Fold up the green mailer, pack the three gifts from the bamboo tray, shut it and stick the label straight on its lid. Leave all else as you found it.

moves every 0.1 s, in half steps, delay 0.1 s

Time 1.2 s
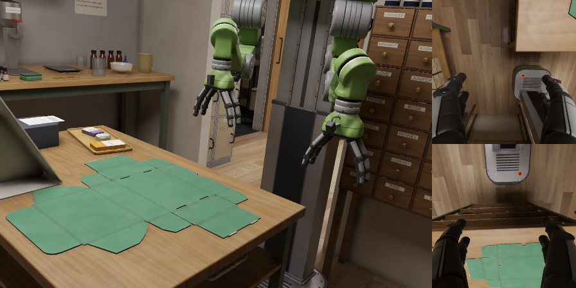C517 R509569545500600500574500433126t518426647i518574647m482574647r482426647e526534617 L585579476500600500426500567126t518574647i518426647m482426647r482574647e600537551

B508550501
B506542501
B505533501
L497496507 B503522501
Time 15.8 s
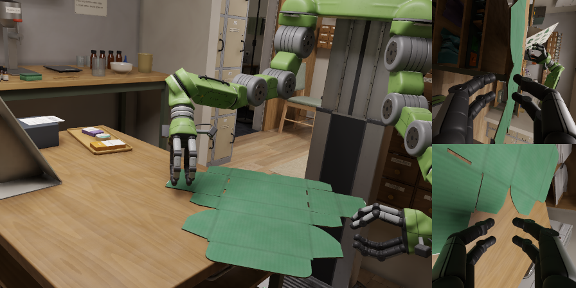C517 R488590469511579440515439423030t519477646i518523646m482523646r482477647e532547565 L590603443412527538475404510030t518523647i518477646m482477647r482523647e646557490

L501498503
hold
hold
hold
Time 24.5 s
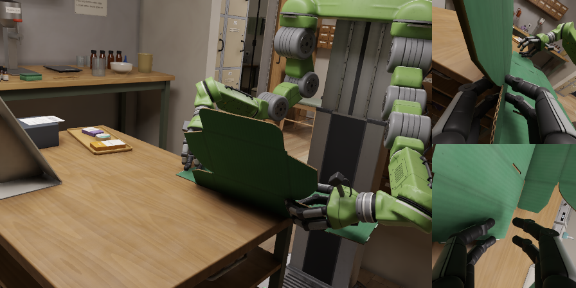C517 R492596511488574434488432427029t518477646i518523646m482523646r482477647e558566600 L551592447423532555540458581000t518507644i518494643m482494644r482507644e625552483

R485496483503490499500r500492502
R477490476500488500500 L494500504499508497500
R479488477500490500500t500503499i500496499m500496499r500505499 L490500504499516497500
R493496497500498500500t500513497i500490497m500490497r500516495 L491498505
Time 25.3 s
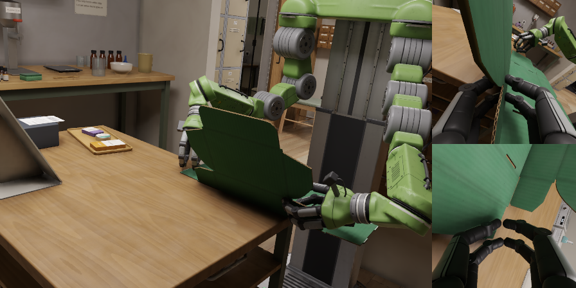C517 R489596509491574433491433427000t519490642i518505640m482506640r482493640e554565597 L550592448427532561546458578000t518507644i518494643m482494644r482507644e622547479

hold
Rr500493502 Li500524486r500473482
Rt500494502r500493502
Rt500493502r500493502 Lt500489494i500518490m500517491r500479487
Rt500492502r500492501 Lt500496498i500507497m500506497r500492496
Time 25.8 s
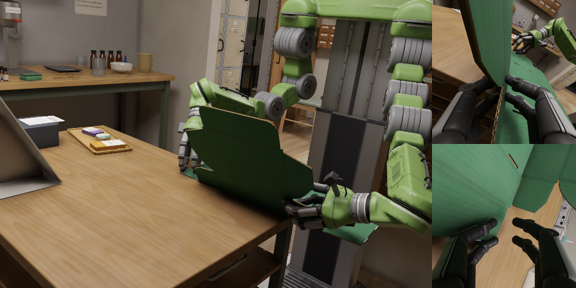C517 R489597509491574433491433427026t519481645i518523646m482523646r482481646e554566597 L550592448427532561546458578000t518507644i518494643m482494644r482507644e622547479

Rt500492502r500491501 Lt500501500i500499500m500499500r500501500
Rt500491502r500491501 Lt500501500m500499500r500501500
Rr500491502 Lt500502500i500499500m500499500r500501500
Rt499491502 Lt500502500i500499500m500498500r500502500
Rt499490503r500491503 Lt500507500i500494500m500492500r500506500
Rr500491503 Lt500508502i500490502m500491501r500508501
Rr500490503 Lt500507502i500490502m500492501r500507501
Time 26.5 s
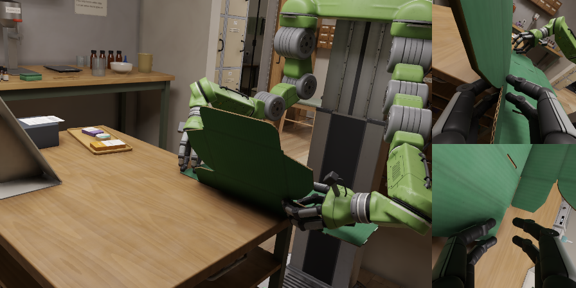C517 R489597508491574433491432427028t518479646i518523646m482523646r482479646e554566597 L550592448427533561546458578006t518511644i518490644m482489645r482511645e622547479

Rt500490502 Lt500504502i500494502m500495501r500505501
L503498499500498500500t500503501m500497501r500503501
Rt500490502 L520500487503488497500i500499501m500498501r500502501
Rr500490502 L542500471506478496500t500502501i500498501m500497501r500503501
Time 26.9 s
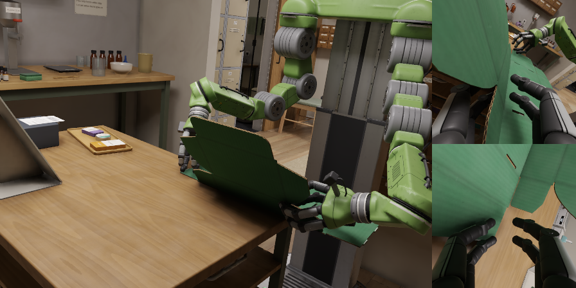C517 R489596508491574433491432427029t518478646i518523646m482523646r482478647e554566597 L551592447427533560546458578022t518519646i518481646m482481646r482518646e622547479

Rt499489503 L560498457502472494500t500502500
L568494450495470496500t500502500
L567492456486472497500i500499500
R500514506 L558492469481480499500t501500500e539532533
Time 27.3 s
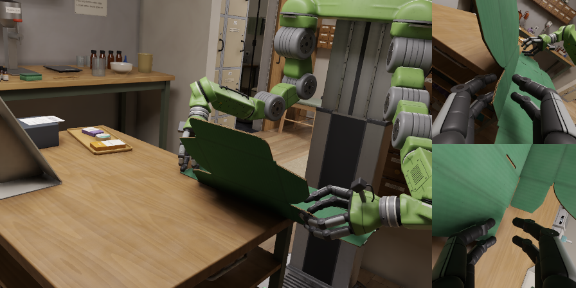C517 R489596508491573433491432427029t518478646i518523646m482523646r482478647e554566597 L561592439419535547530456585026t518521647i518479647m482479647r482521647e631552482

L539490494471502503500t500499500e522520520
Rt500489502r500490501 L521488513459524510500i500501500m500501500r500499500e506506507
L511484526452536511500t500499500e498502506
L508484533451538510500
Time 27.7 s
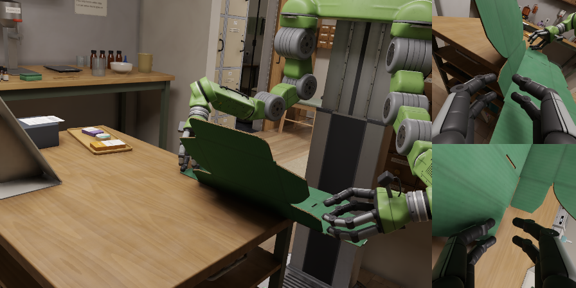C517 R489596508491573433491432427029t518478647i518523646m482523646r482477647e554566597 L571590435417541538530475592026t518521647i518479647m482479647r482521647e636556487

Rt500488502r500490502 L507484537451538510500t500496499i500506498m500506498r500494498
R500510506 L507484535452538511500t500498500i500502500m500502500r500498500
R501492509 L507484535452538511500t500497499i500505499m500505499r500495499
R504472512501502498500t500488502i500501500m500501500r500489502 L507484535452536511500t500500501i500500501m500500501r500501501
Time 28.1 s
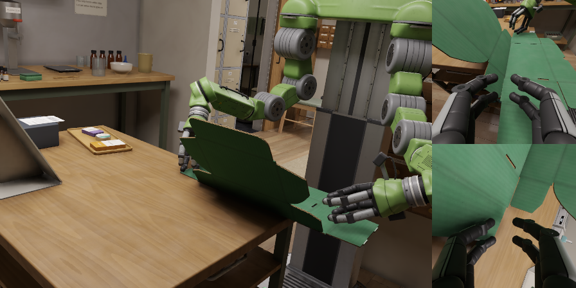C517 R489596508491573433491432427030t518477646i518523646m482523646r482477646e554566597 L573588442424549543554510584020t519518646i518482646m482483646r482517646e636558491

R506464511487504495500r500492501 L507484537452536511500t500497499i500504499m500504499r500497499
R505466509471506491500t500500499i500503500m500503500r500502499 L508482538452538511500t500499501i500500501m500499501r500501501
R504482510458506485500t500507498i500502500m500502500r500507498 L509482536452538511500
R503490508449506482500t500504498i500501500m500501500r500505498 L505486536452538511500t500499501i500500501m500500501r500500501
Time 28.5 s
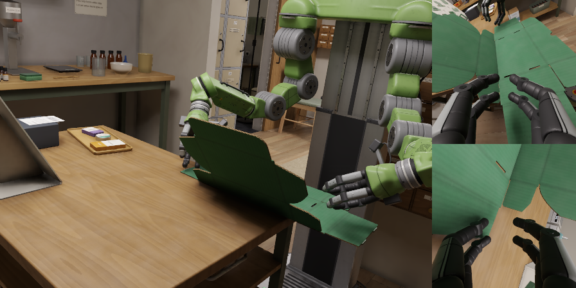C517 R490590510492568427486427433042t518466648i518524646m482524646r482467648e556566600 L574585449431559543571540558016t519516646i518485646m482485646r482516646e635560497

R505494509445506480500t500506498i500494498m500494498r500508497 L484492539453538505500t500499500m500501500e485498531
R508496512443506481500t500501500i500503500m500503500r500499500 L460498540454538497500t500498500i500502500m500503500r500497500e472492532
R520500521447504481500r500498501e519520516 L447502541454536492500t500496498i500505498m500505498r500496498e467494530
R533502531453498483500 L446504543454536490500t500492497i500511496m500510496r500490496
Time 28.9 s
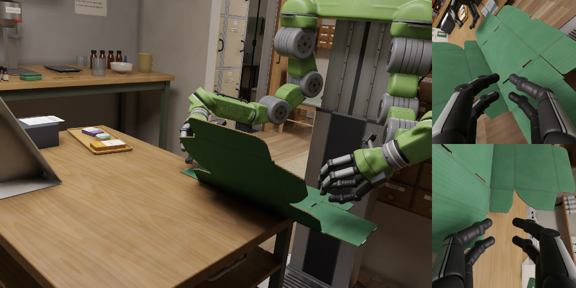C517 R491588511496538408473411464033t518473646i518523645m482523645r482475645e562571605 L572583456440571538580557521015t519515647i518485647m482485647r482516647e633560503

R548502541470482488500 L448502544454536492500t500499499i500502499m500502499r500498499
R562506551487462495500 L448504544454536492500t500496499i500507498m500507498r500493498e469516535
R575504560494450500500 L447504546452534491500t500502502i500498502m500497502r500503502e472516538
R583508568496448499500 L448502544452534491500t500500501i500501500m500501500r500499500
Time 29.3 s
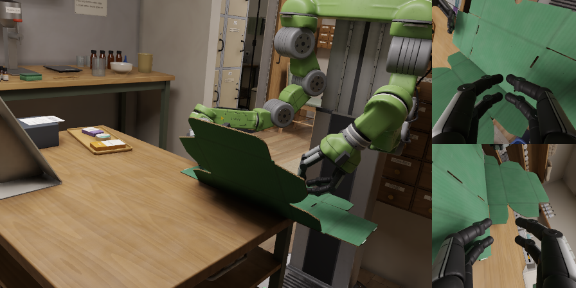C517 R501588518509517402467407481039t518472646i518528646m482528646r482472647e566574609 L561585465454585525584551481004t519511645i518491645m482491644r482510644e626562510

R588512570498448499500 L448504544454536492500t500492497i500511495m500511496r500489496
R590512571498448499500 L451506543456534491500t500497500i500502501m500502501r500498501
R585516567498448499500 L459524537473526481500t500498501
R576522558500450500500 L468542530493514469500t500498501i500500502m500501502r500499502
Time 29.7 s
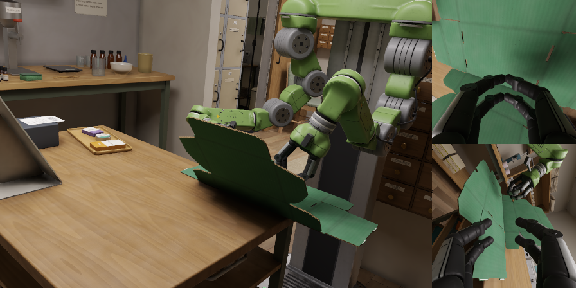C517 R519590532542514410475407473040t518472646i518528646m482528646r482472647e566573609 L550586473463593506577533446000t519508645i518495644m482494645r482507645e619566517

R553538539500466500500 L471552525502506462500t500496501i500503501m500503501r500497501
R530550521 L474552522504504463500t500496500i500503500r500496500
R515538510e498510499 L485544516503504475500t500493497i500510496m500510496r500490496e470470501
L496536509t500495497i500507497m500507497r500494497
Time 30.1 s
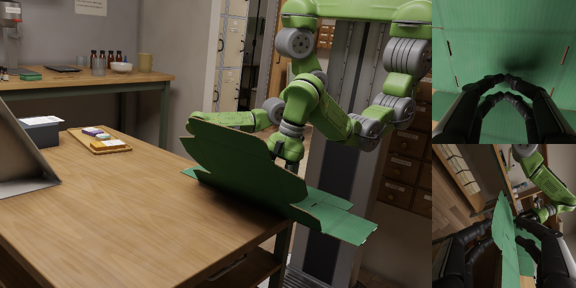C517 R531597541561513422481407469040t518472646i518528646m482528646r482472647e565573609 L544596478488599506578513439000t519507648i518493647m482493647r482507647e609563518

R504500501501498503500 L503532503t500495498
L505534504t500492497i500512495m500512495r500489496
L503536503t500484493i500525487m500524487r500477488
Lt500477487i500535477m500534477r500467479
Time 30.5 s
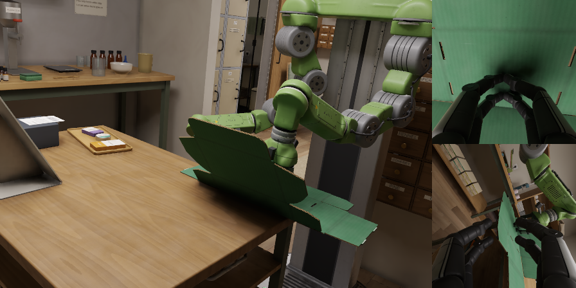C517 R532598542562514423482407469040t518472646i518528646m482528646r482472647e565573609 L543600479491599506578510438000t519505646i518493647m482494647r482506646e608561518

hold
L503536503
Li500534478
hold
hold
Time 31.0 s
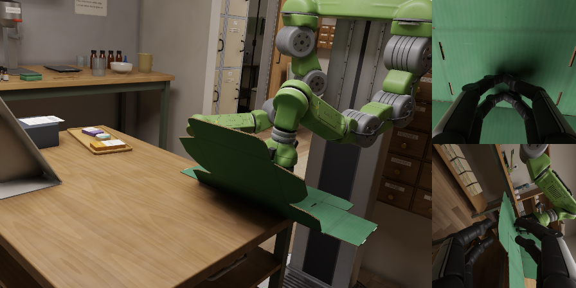C517 R532598542562514423482407469040t518472646i518528646m482528646r482472647e565573609 L543600479491599506578511438000t519503645i518494646m482495646r482505646e608561518

R496502494
hold
hold
hold
R518504471500498500500
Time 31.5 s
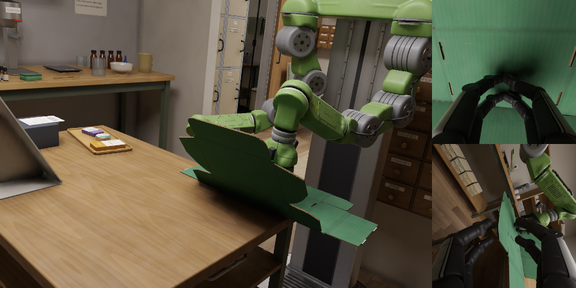C517 R532598542562514423482407469040t518472646i518528646m482528646r482472647e565573609 L543600479491599506578511438000t519503645i518494646m482495646r482505646e608561518

R541506445500496500500
R549508438500496500500
R541506445501496498500
R534502453
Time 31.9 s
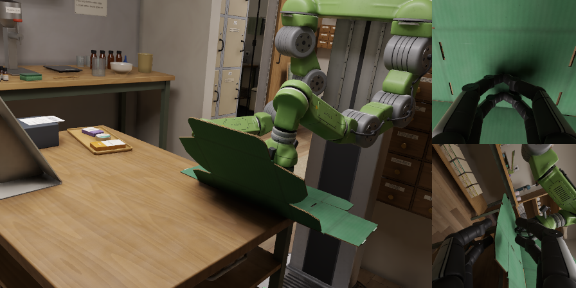C517 R539599533564514424483407468040t518472646i518528646m482528646r482472647e567575609 L543600479491599506578511438000t519503645i518494646m482495646r482505646e608561518

R529498460500498500500
R526498463500496500500
R523494464503496499500
R511476472512498492500
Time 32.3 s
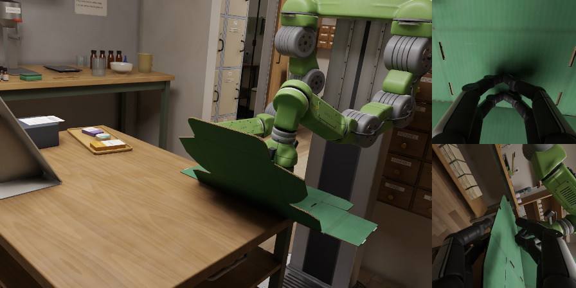C517 R546599525566514426483407468040t518472646i518528646m482528646r482472647e569576609 L543600479491599506578511438000t519503645i518494646m482495646r482505646e608561518

R499458482521500485500
R487448480529502481500
R481450473532502480500r500503499
R474454464532502479500r500508498
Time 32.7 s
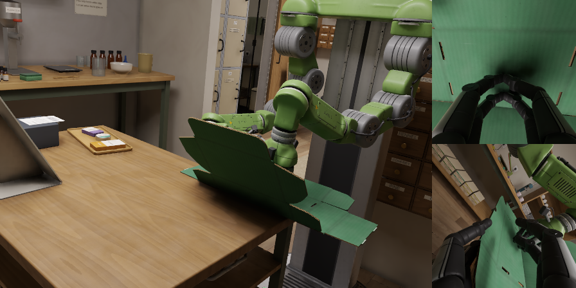C517 R546591521568519429474415453040t518472646i518528646m482528646r482463648e567574608 L543600479491599506578511438000t519503645i518494646m482495646r482505646e608561518

R468462457532502479500r500513498
R462474450534502479500r500516498
R459486447534504479500r500519497
R461498448531504482500r500520497
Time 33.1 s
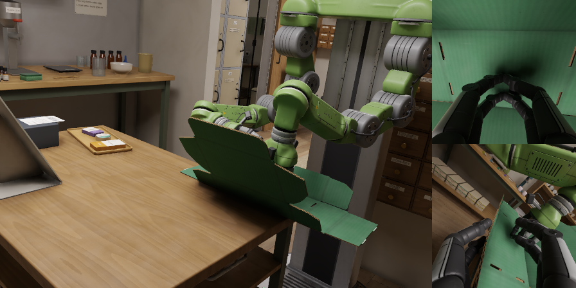C517 R540584513570525433462434435040t518472646i518528646m482528646r482462647e559569601 L543600479491599506578511438000t519503645i518494646m482495646r482505646e608561518

R467508454527504487500r500520497
R474512464521504491500r500519497
R481512477516504493500r500518496
R493502512r500516496
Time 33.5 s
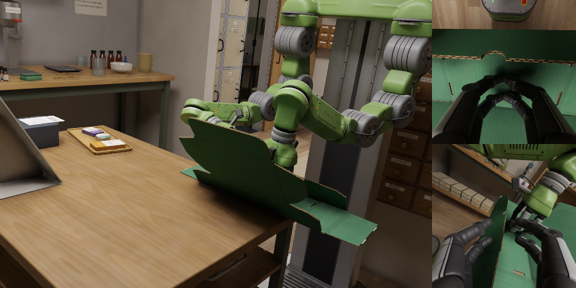C517 R534585505572530437455451426040t518472646i518528646m482528646r482472647e550565593 L543600479491599506578511438000t519503645i518494646m482495646r482505646e608561518

R502494544503502499500
R499500560503506497500r500507498
R491510559507510492500r500502499
R481524553514516486500r500499500
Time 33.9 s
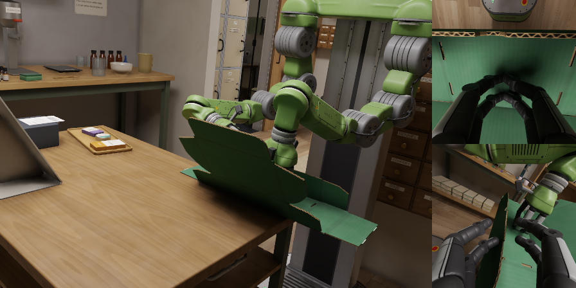C517 R534584514570530435450455426040t518472647i518528646m482528646r482483644e552565597 L543600479491599506578511438000t519503645i518494646m482495646r482505646e608561518

R476534544519520486500t500501500i500499500m500499500r500498501
R474534537511512494500r500497501
R474526533500502506500t500502500i500498500m500498500r500498501
R475522531495496513500t500501500r500494501
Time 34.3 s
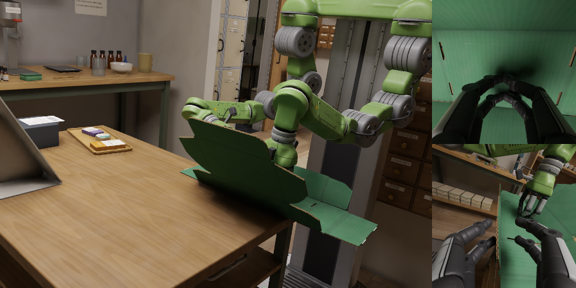C517 R530590523565531431441464428038t518473646i518527646m482527646r482480645e556566602 L543600479491599506578511438000t519503645i518494646m482495646r482505646e608561518

R475520529494494515500
R484514517496496509500r500496501
R492506503499498504500r500498501
hold
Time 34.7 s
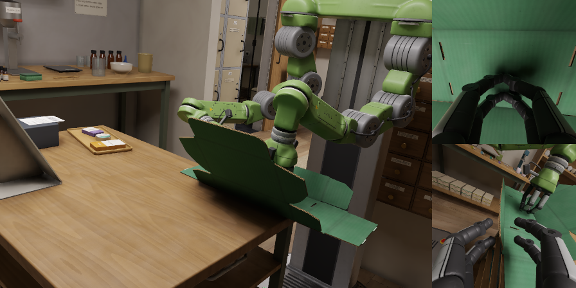C517 R526593528564534431446457428036t518474646i518526646m482526646r482475646e555566603 L543600479491599506578511438000t519503645i518494646m482495646r482505646e608561518

hold
hold
R499502497
hold
R499504497
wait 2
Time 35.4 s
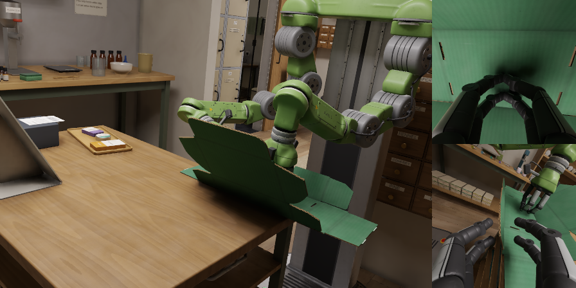C517 R526593528564534431446457428036t518474646i518526646m482526646r482474647e555566603 L543600479491599506578511438000t519503645i518494646m482495646r482505646e608561518

hold
R493502495504502495500
R487500490510504491500r500501500
R477496476510504491500t500504499i500495499m500495499r500506498
R471492460507502494500t500502500i500499500m500499500r500502500
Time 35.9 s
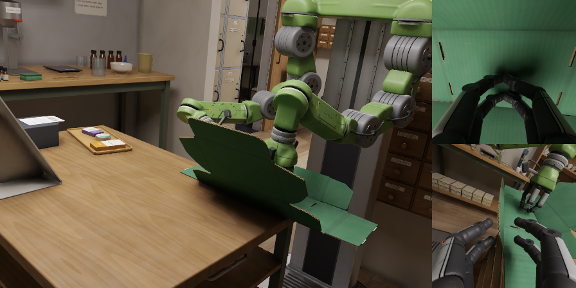C517 R525593528564534432444461427036t518474646i518526646m482526646r482474647e553566602 L543600479491599506578511438000t519503645i518494646m482495646r482505646e608561518

R473490450504502495500t500504499i500495499m500495499r500506499
R476488447507504494500t500509497i500487496m500487496r500513496
R487490445507506492500t500516494i500478492m500478492r500523491
R498490445507506492500t500515495i500481493m500481493
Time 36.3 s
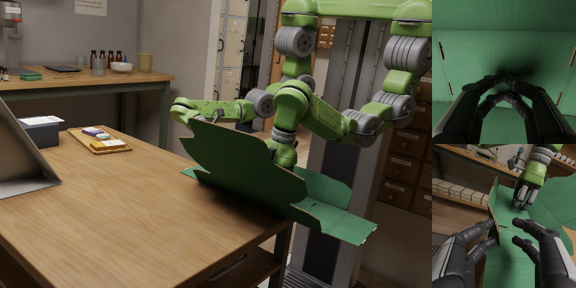C517 R520591519565534432441467426026t518478646i518519645m482519645r482482645e546564597 L543600479491599506578511438000t519503645i518494646m482495646r482505646e608561518

R515494448507504494500t500508498i500492498m500492498r500508498
R525496450507504494500t500503501i500500502m500499502r500500502
R534496453t501503502i500496499m500497501r500502501
R541500463t501504501i500494498m500494499r500506499
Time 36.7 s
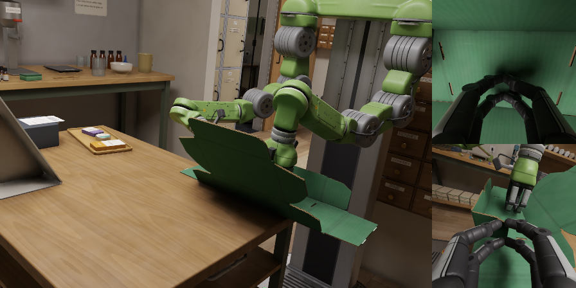C517 R521590511565534433438473426003t518490641i518509643m482507641r482494641e545563593 L543600479491599506578510438000t519503645i518494646m482495646r482505646e608561518

R538504474t500493504i500510504m500509504r500490504
R526506484t500491504i500511505r500490504
R494510504
R461512521
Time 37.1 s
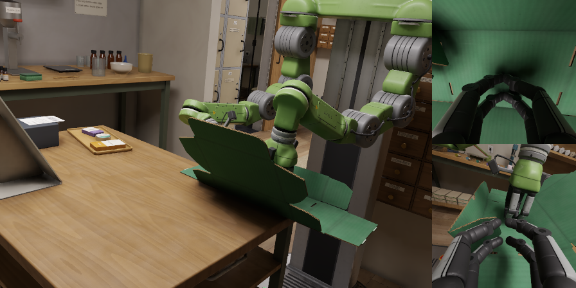C517 R530589504565534432437474427010t519486646i518512645m482513645r482488645e549565593 L543600479491599506578511438000t519503645i518494646m482495646r482505646e608561518

R444514531t500498501
R442516533
R442516533
R442514531503502497500t500499499i500503500m500503500r500497500
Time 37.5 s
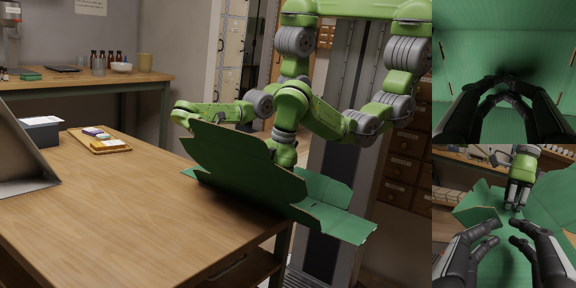C517 R520591509565534432437474427017t519483647i518516647m482516646r482484646e544564593 L543600479491599506578511438000t519503645i518494646m482495646r482505646e608561518

R440510525515510484500t500498499r500496500
R439506518527518470500t500499499r500498500
R437504511535522462500t500496500i500505500m500505500r500495500
R441502502537524461500t500498500i500503500m500503500r500497500
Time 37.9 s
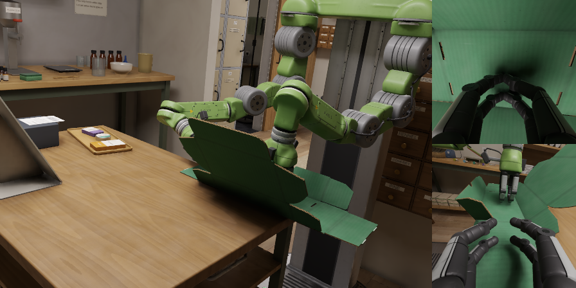C517 R510593515564534431432483428021t519481647i518518647m482518646r482482646e535561592 L543600479491599506578511438000t519503645i518494646m482495646r482505646e608561518

R448500479533522466500t500496500i500505500m500505500r500495500
R456500454529520471500i500503500m500503500r500497500e457482472
R461500437526518472500t500497500i500503500m500503500r500497500
R464500429526518474500t500497500i500502500m500502500r500498500
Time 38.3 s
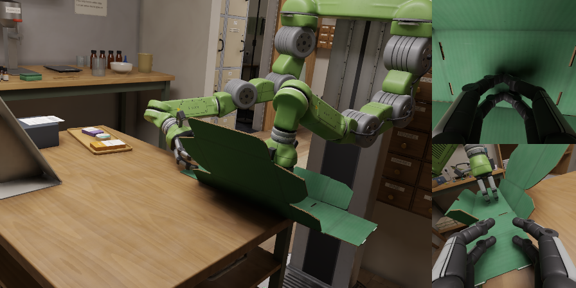C517 R497593512562533429422522442030t519477647i518523647m482523647r482477646e526555589 L543600479491599506578511438000t519503645i518494646m482495646r482505646e608561518

R465498428526518474500i500502500m500502500r500498500
R467500431523516475500
R477502454515512484500
hold
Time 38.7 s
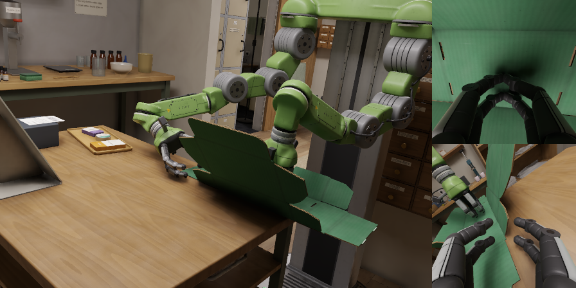C517 R490593498561534428423547457035t519474647i518525647m482525647r482475646e515548579 L543600479491599506578511438000t519503645i518494646m482495646r482505646e608561518

hold
hold
R516502487e517518500
R531504478e532532500
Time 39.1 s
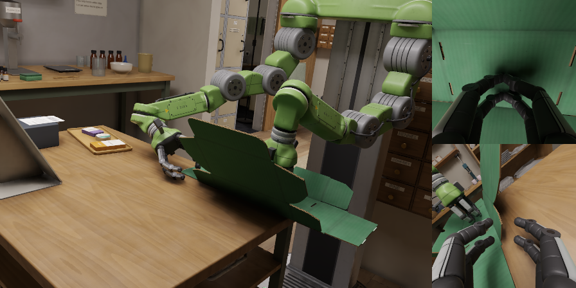C517 R489593496560534427423550460036t519474647i518526647m482526647r482474646e515548578 L543600479491599506578511438000t519503645i518494646m482495646r482505646e608561518

R540506475e539540500
R539502479499500502500i500499500m500499500e537540504 Le507520505
R539496500496498505500t500504499i500493498m500494499r500505499e541536516
R536490523493496506500t500502500i500497500m500498500r500502500e545532529
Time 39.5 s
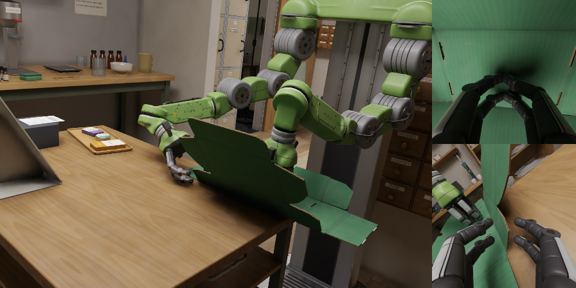C517 R496593492559535427423549460036t519474647i518526647m482526647r482474646e522555578 L543600479491599506578511438000t519503645i518494646m482495646r482505646e607562518

R535484536490494509500t500503499i500495499m500495499r500504499
R539486533488492513500t500508498i500486496m500487496r500513496
R545490522488492514500t500516494i500476490m500477491r500523491
R550494509488492514500t500515494i500477489m500478490r500522491
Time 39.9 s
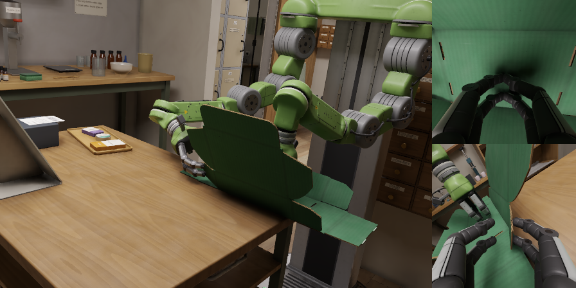C517 R504590498559535427421541455025t519479645i518520646m482520646r482480645e531561585 L543600479491599506578511438000t519503645i518494646m482495646r482505646e608561518

R552498495486492514500t500511495i500481491m500483492r500516493
R551498482485490516500t500503499i500486494m500491496r500513494
R547500469t500498502i500492498m500503503r500508497
R542500461496496505500t500492504i500500501m500512506r500504498
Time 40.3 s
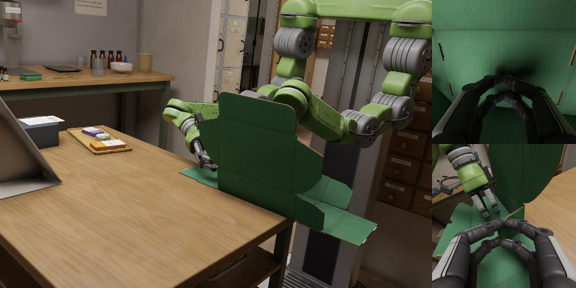C517 R514590499559534427419528448000t519493640i518509641m482499637r482486644e540565589 L543600479491599506578510438000t519503645i518494646m482495646r482505646e607561518

R530506463t500496502i500500502m500507504r500506498
R514508476t500504500i500496500m500496500r500508498
R483512510t500507499i500493499m500492498r500509498
R455516547t500507498i500493498m500491497r500509497
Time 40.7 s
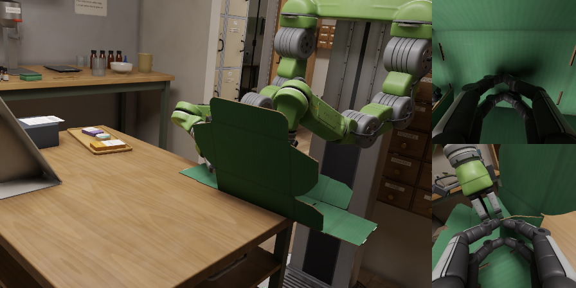C517 R521590493559534427420525446000t519489643i518504641m482507642r482493642e542566587 L543600479491599506578511438000t519503645i518494646m482495646r482505646e608561518

R438518568t500508497i500491496m500489495r500511495
R442518569499498502500t500506498i500493498m500491497r500509497
R464512557490486515500t500494503i500508505m500506504r500494504
R491504544481476531500t500496502i500506503m500504502r500496502
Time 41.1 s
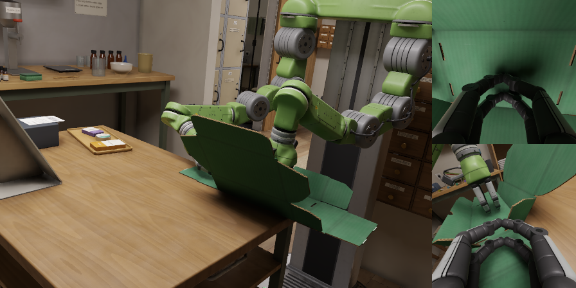C517 R510593505559534427420525446000t519491643i518503642m482506643r482494643e538566590 L543600479491599506578511438000t519503645i518494646m482495646r482505646e608561518

R505500536476470538500t500496502i500507503m500504502r500496502
R509500536475468540500t500497501i500507501m500505501r500495501
R510498534474466539500t500495501i500509502m500508502r500492502
R509498536474466539500t500497500i500506501m500506501r500494501
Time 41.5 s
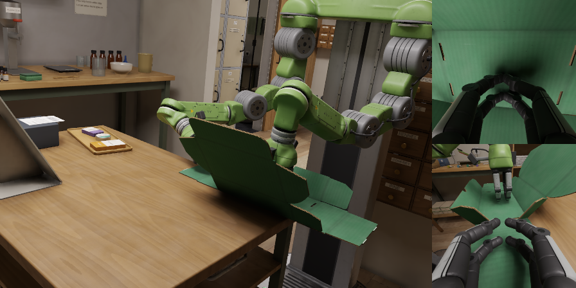C517 R510593514564538433429496430008t519486646i518511646m482510646r482489645e537566592 L543600479491599506578511438000t519503645i518494646m482495646r482505646e608561518

R511500537476468538500t500495501i500507501m500508501r500493501
R511500537475468540500t500498500i500503500m500504500r500497500
R513500538475468540500t500494500i500506500m500506500r500494500
R512498539474468537500t500498500i500502500m500502500r500498500
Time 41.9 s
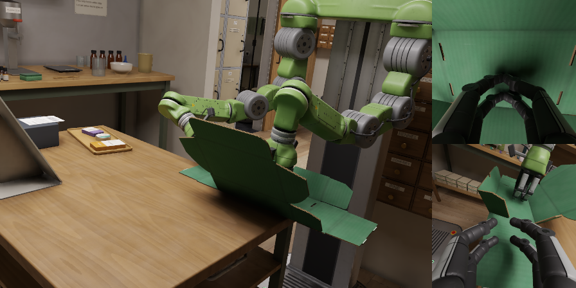C517 R512593522566545440452465420021t519481647i518518647m482519647r482481647e539566594 L543600479491599506578511438000t519503645i518494646m482495646r482505646e608561518

R514500540474468537500t500494500i500506500m500506500r500494500
R516500541476466538500t500498500i500503500m500503500r500497500e524484516 Le508522507
R518500542476468538500t500494500i500506500m500506500r500494500
R517502539477470536500
